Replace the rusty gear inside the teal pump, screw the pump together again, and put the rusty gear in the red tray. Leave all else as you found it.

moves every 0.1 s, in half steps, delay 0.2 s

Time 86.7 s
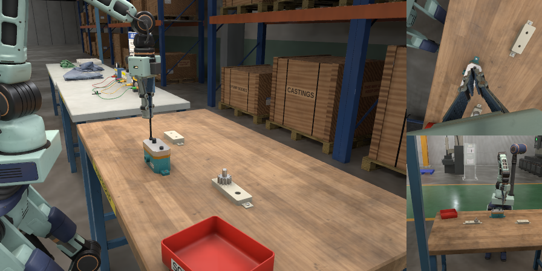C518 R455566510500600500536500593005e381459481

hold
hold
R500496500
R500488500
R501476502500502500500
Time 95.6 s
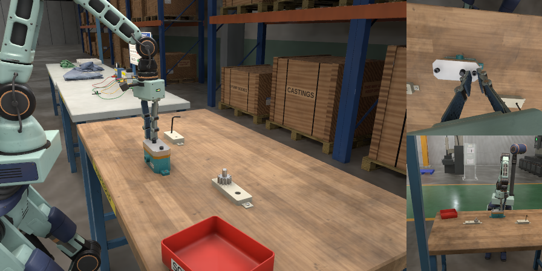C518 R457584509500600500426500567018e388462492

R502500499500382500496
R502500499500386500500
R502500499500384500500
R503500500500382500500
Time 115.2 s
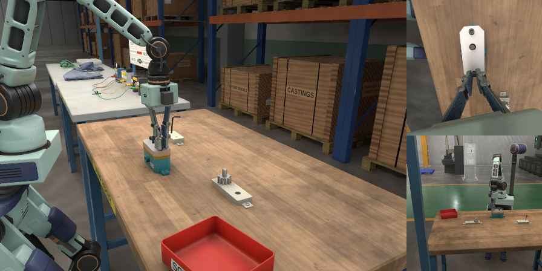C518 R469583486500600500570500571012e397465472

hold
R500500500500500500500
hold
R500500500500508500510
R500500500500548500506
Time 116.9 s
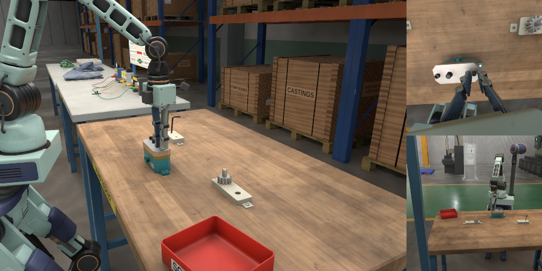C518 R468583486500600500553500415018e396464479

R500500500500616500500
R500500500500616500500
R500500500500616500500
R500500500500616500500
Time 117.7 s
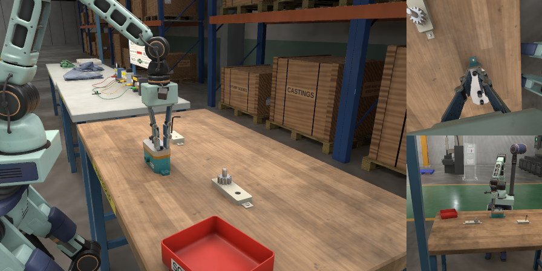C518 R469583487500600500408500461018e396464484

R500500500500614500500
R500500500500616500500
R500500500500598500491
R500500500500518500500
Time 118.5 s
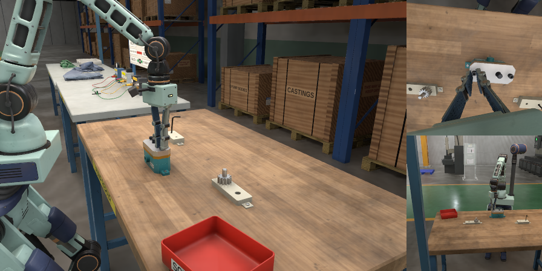C518 R469584487500600500421500561013e396464487

R500500497500384500500
R502500499500384500500
R503500498500384500500
R503500498500384500500
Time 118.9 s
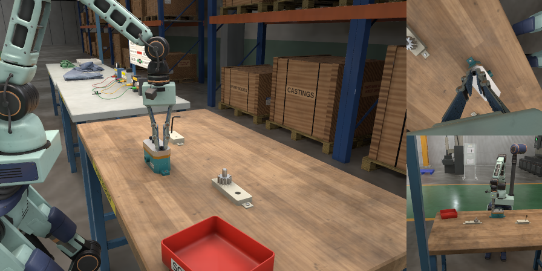C518 R468583487500600500403500477012e396464484

R503500498500384500500
R503500498500384500500
R504500499500386500500
R504500499500384500500
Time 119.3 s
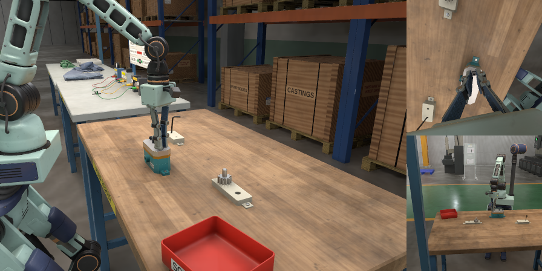C518 R468583487500600500455500411012e396464482

R504500499500384500500
R504500499500386500500
R503500500500386500500
R503500500500384500500
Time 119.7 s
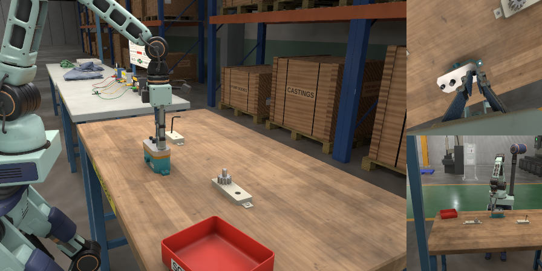C518 R468583486500600500540500408012e396464479

R503500500501382502500
R503500500501382502500e503502478
R503500500500386500500
R501500502500384500500
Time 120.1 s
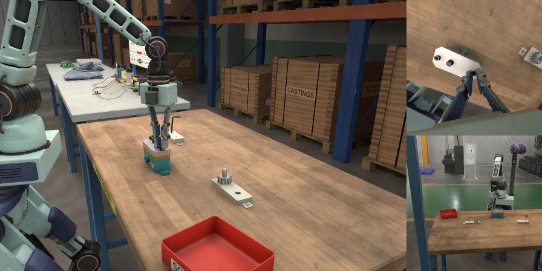C518 R468583486500600500596500472012e396464477

R501500502501386502500
R500500500501384502500
R500500500501392502500
R500500500500432500500
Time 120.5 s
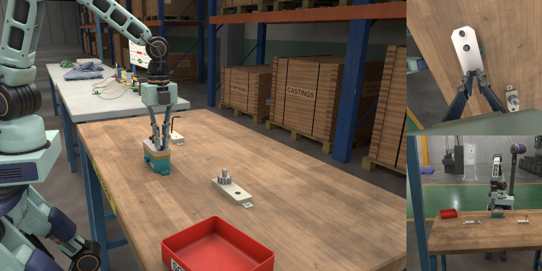C518 R469583486500600500584500554012e397464472

R500500500500476500500
hold
hold
R500500500500550500510
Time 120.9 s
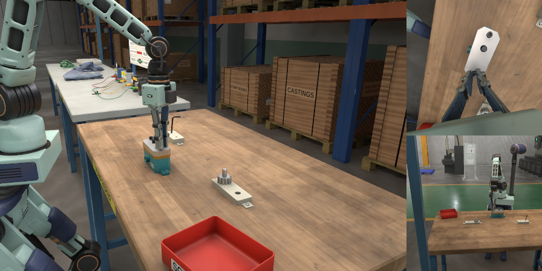C518 R469583486500600500545500589012e397465470

R500500500500598500506
R500500500500614500500
R500500500500614500500
R500500500499616498500
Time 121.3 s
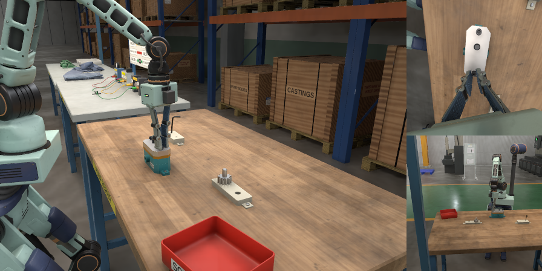C518 R469583486500600500574500567018e397464472

R500500500499618498500
R500500500500614500500
R500500500500616500500
R500500500500618500500
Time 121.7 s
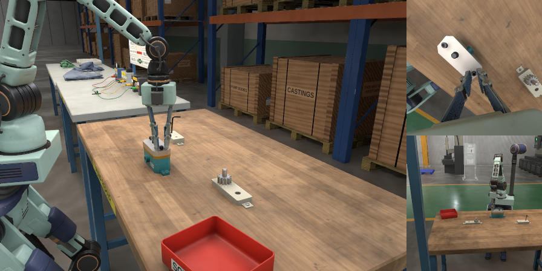C518 R469583486501600500599499487018e396464476

R500500500500616500500
R500500500500616500500
R500500500500616500500
R500500500500618500500
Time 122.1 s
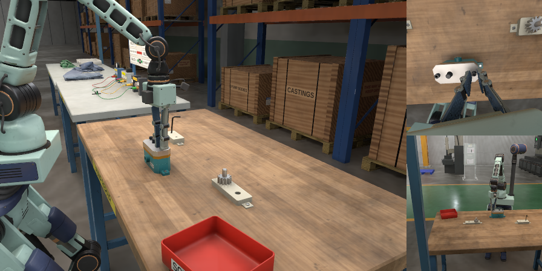C518 R469583486500600500554500416018e396464479

R500500500500614500500
R501500502500616500500
R500500503500614500500
R500500500500616500500
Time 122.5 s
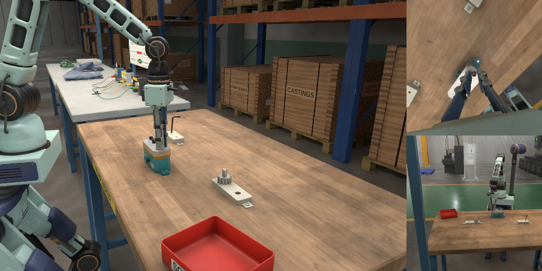C518 R469583486500600500470500405018e396464481

R500500500499614498500
R500500500499614498500
R500500500500616500500
R500500500500618500500
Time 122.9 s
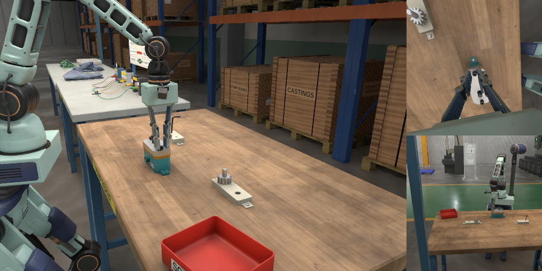C518 R469583486500600500408500461018e396464484

R500500500500616500500
R498500501500614500500
R500500500500602500491e500500503
R500500500500518500500
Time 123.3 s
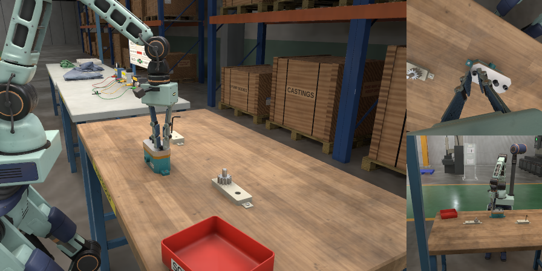C518 R469583486500600500411500546018e396464487

R502500499500432500500
R500500500500392500500
R500500500500384500500
R500500497500382500500
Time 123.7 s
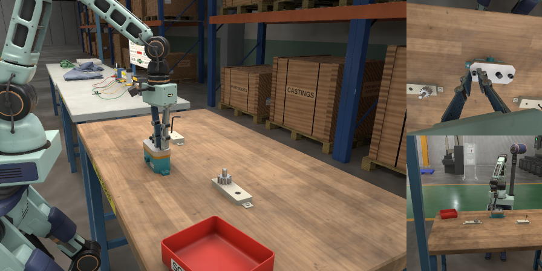C518 R469583486500600500420500560018e396464486

R502500499500384500496
R502500499500386500500
R503500498500384500500
R503500498500384500500
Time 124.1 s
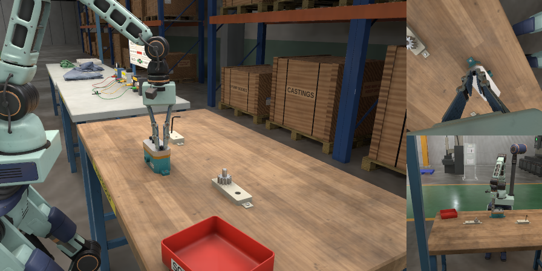C518 R468583487500600500403500477011e396464484

R503500498500386500500
R503500498500384500500
R503500498500382500500
R504500499500384500500
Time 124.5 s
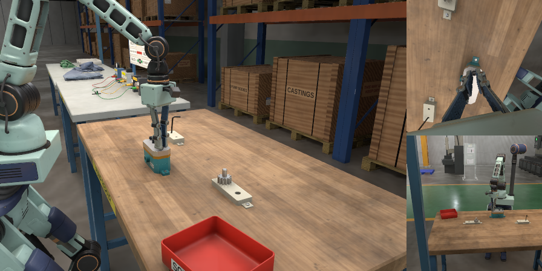C518 R468583487500600500454500411011e396464482

R504500499500386500500
R504500499500382500500
R503500500500384500500
R503500500500386500500
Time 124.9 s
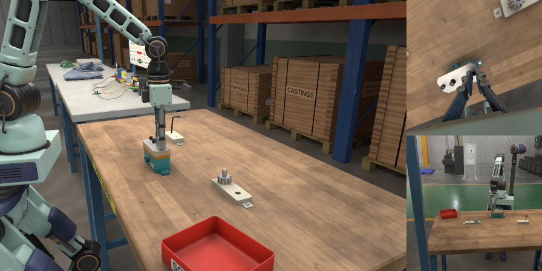C518 R468583486500600500539500408011e396464479

R503500500500384500500
R503500500501386502500
R503500500501384502500
R501500502500386500500e502502479
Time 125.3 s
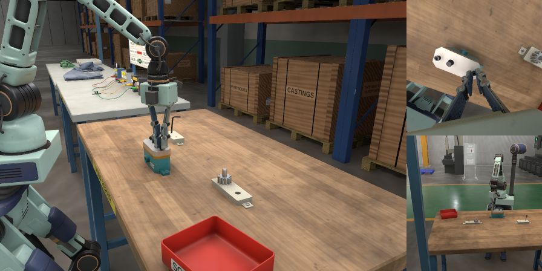C518 R468583486500600499596500471011e396464477

R501500502502386499500
R500496500503384500500
R500492500501394502500
R500492500500432500500
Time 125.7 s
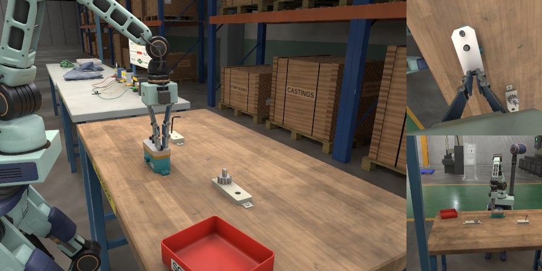C518 R469583486500600500584500555011e397464472

hold
hold
R500492500500500500500
hold
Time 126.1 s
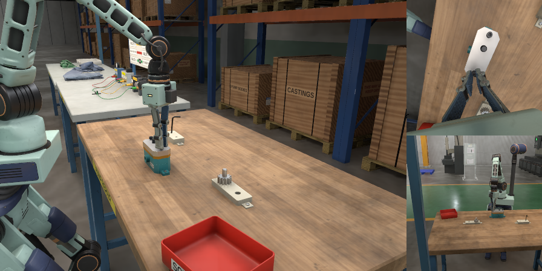C518 R469583486500600500546500589011e397465470

R500500500
hold
hold
hold
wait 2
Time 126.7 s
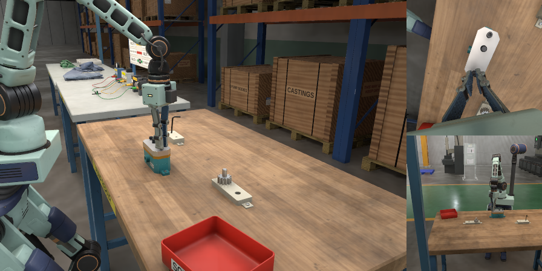C518 R469583486500600500546500589011e397465470

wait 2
R500500500500508500510
R500496500500548500507
R500494500500592500500
R498496501499612498500
R498500501499614498500
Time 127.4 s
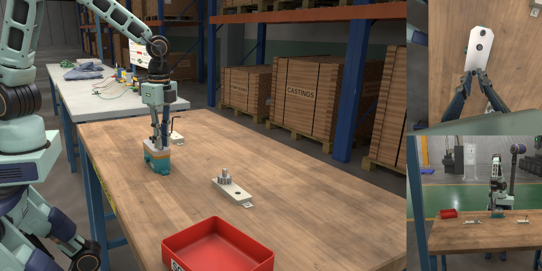C518 R469582486500600500566500575018e397465471

R500500500500616500500
R500500500500616500500
R500500500500616500500
R500502500500616500500
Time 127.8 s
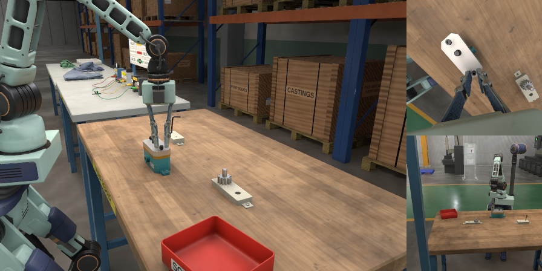C518 R469582486500600500600500498018e396464475

R502502499500616500500
R500500500500616500500
R500500500500616500500
R500502500500616500500
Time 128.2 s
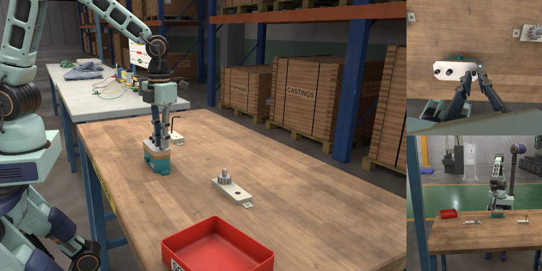C518 R469582486500600500563500422018e396464478

R500502500500614500500
R500500500500616500500
R500500500500616500500
R500500500500616500500
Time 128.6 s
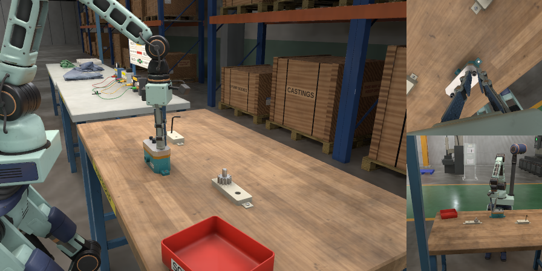C518 R469583486500600500481500402018e396464480

R500500500500616500500
R500500500499614498500
R500502500499616498500
R500502500500614500500
